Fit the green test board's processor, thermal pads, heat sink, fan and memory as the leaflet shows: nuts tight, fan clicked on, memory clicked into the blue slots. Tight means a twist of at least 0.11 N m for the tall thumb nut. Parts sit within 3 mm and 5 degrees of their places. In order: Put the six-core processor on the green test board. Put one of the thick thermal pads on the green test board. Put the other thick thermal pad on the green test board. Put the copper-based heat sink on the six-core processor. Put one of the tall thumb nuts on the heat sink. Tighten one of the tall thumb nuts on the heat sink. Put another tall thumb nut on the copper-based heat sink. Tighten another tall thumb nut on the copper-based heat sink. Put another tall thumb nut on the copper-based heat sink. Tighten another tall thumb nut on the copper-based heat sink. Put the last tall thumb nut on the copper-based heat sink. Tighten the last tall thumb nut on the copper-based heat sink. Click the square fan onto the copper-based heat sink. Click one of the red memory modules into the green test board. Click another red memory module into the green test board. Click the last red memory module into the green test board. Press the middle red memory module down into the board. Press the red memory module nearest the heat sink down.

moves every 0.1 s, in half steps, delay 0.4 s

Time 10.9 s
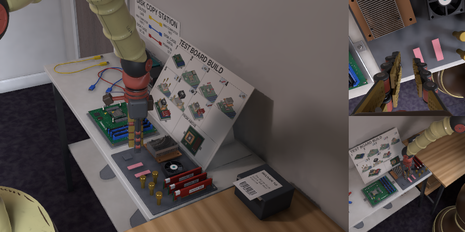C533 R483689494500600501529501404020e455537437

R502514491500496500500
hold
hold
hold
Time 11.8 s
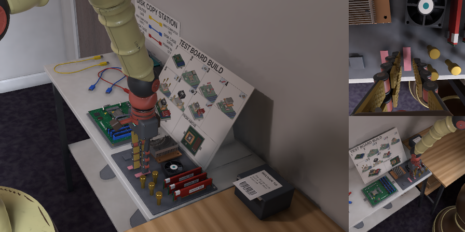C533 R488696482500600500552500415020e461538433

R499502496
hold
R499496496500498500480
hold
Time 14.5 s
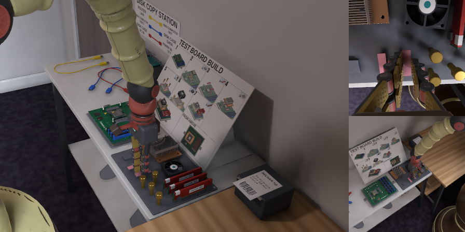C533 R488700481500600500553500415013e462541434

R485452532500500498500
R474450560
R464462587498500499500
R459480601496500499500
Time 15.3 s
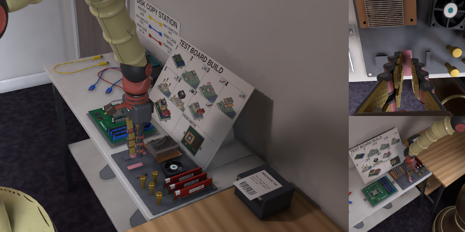C533 R483691495502600498552498415013e456537436

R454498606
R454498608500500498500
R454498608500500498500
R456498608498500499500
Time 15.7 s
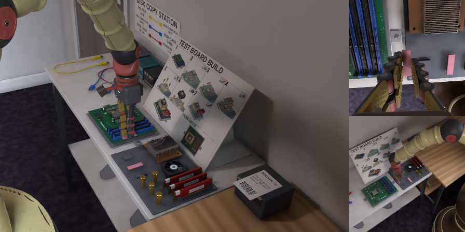C533 R474691517503600495552494415013e449546448

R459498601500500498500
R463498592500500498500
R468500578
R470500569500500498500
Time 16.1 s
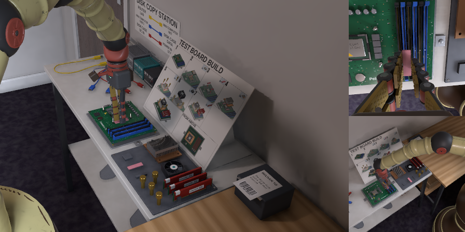C533 R464691539505600493552492415013e443558459

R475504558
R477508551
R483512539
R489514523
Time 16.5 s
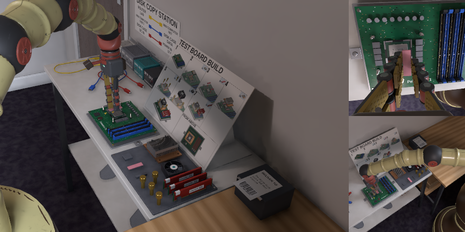C533 R457692558506599491552489415013e438576468

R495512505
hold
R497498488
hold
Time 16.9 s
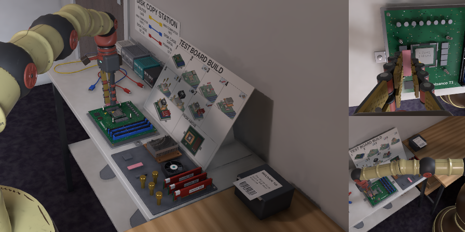C533 R453694568506599490552488415013e435596473

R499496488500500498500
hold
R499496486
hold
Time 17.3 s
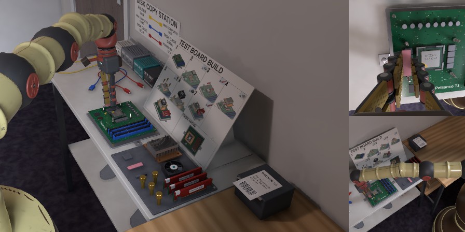C533 R452696570506599491552489415013e435604473

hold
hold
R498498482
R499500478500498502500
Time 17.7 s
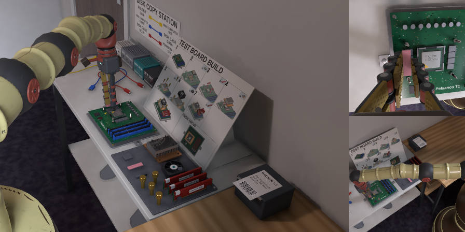C533 R453696570507599490551488415013e435607473

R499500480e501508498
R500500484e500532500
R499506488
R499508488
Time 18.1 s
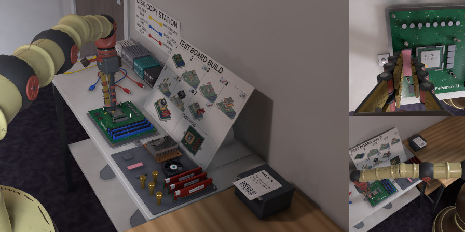C533 R453697569507599490552488415013e435605473

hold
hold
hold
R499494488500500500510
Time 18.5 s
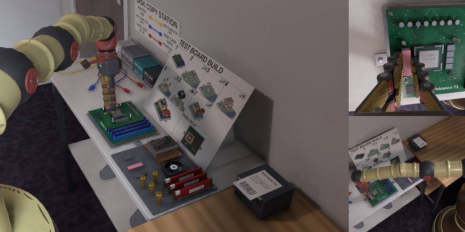C533 R453698568506599490552489416013e435603473

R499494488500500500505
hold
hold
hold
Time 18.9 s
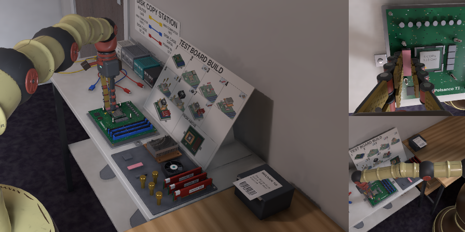C533 R453699568506599491552489415013e435603473

hold
R500488490
R499474488
R502462483
